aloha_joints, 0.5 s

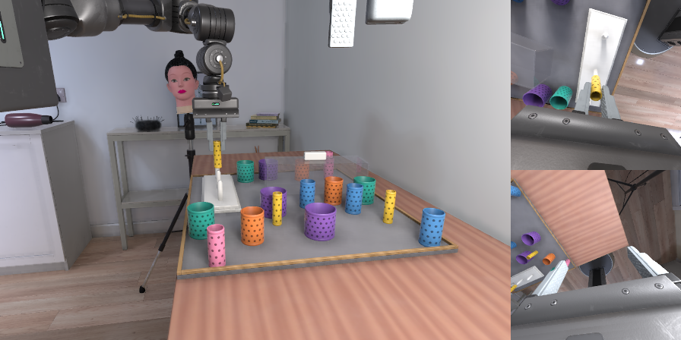R joints 124 11 -118 82 -74 36 158, 574 -136 1134, 0 0 -100, 0 -100 0, 110. L joints 110 66 -121 131 -75 -2 75, 369 409 937, 0 0 -100, -98 -21 0, 19. Torso joints 752. Camera 517 -375 1094, -6 96 -27, 100 6 -1
[1.917, 1.153, -2.111, 2.284, -1.318, -0.036, 1.304, 0.17, 2.167, 0.186, -2.060, 1.429, -1.300, 0.629, 2.754, 1.00, 0.752]

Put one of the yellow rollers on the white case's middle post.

[1.814, 1.139, -2.126, 2.240, -1.249, -0.122, 1.269, 0.15, 2.167, 0.185, -2.060, 1.428, -1.300, 0.629, 2.754, 1.00, 0.752]
